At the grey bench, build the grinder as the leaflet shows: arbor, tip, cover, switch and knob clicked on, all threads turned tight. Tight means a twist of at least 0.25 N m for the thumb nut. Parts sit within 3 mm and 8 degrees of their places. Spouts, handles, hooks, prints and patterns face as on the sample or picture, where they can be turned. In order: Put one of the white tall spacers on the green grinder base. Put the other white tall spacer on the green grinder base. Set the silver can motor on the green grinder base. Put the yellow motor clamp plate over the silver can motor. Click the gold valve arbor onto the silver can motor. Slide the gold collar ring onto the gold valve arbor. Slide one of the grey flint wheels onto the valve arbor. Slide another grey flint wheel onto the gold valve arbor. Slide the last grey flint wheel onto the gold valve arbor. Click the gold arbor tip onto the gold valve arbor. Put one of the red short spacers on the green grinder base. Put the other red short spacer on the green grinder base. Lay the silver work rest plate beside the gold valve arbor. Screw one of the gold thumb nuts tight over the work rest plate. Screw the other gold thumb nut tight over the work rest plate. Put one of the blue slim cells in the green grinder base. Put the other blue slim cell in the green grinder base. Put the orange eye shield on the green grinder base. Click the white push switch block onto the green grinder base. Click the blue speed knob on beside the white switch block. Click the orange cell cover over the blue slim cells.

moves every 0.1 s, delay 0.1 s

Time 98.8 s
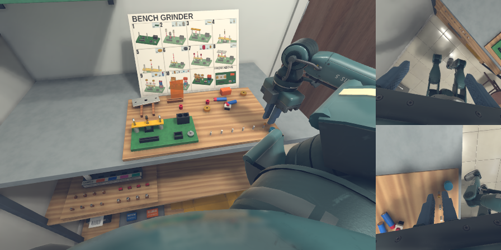C546 R567600349500600500531500405016e614552290 L410529264501600501576499565110e395488191 E460546

hold
hold
R499506501
R499512501
R500510500
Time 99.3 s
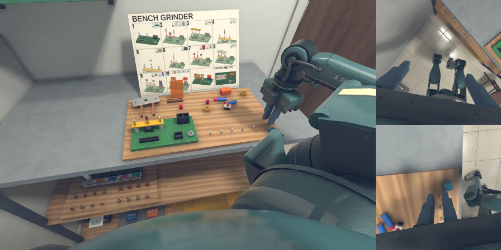C546 R567601349500600500531500405016e614552290 L410529264501600501576499565110e395488191 E460546

hold
R500501500
R500501500500500500484
hold
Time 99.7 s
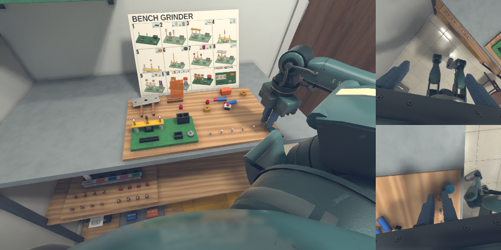C546 R567604349500600500531500405016e614552290 L410529264501600501576499565110e395488191 E460546

hold
hold
hold
hold
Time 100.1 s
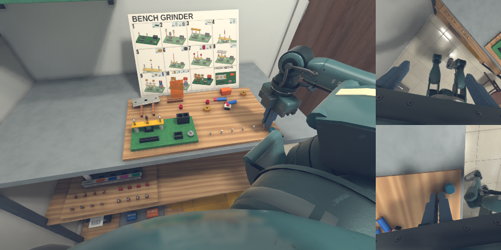C546 R567604349500600500531500405005e614551290 L410529264501600501576499565110e395488191 E460546

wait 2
R500494500
R499488500
R494482500
R485479499
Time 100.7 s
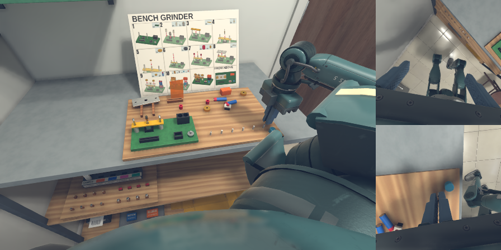C546 R566600349500600500531500405005e614551291 L410529264501600501576499565110e395488191 E460546

R471479498e493498521
R459480497
R452483497
R450486497500500500500
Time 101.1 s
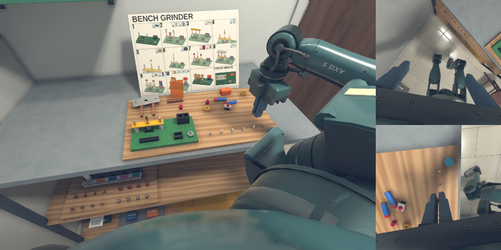C546 R552591348500600500531500405005e611549299 L410529264501600500576499565110e395488191 E460546

R449488497
R449490497
R449492497
R449493497
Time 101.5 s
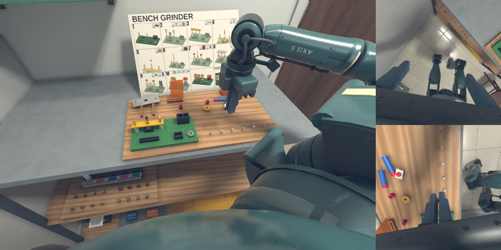C546 R529586347501600501531500405005e601541317 L410529264501600500576499565110e395488191 E460546

R448494497
R447495497
R447496497e453480528
R448496498e453479523
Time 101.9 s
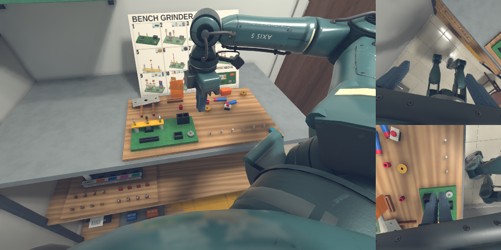C546 R506584346500600500531500405005e583533332 L410529264501600500576499565110e395488191 E460546

R449497498
R448499497
R449501497
R453502498
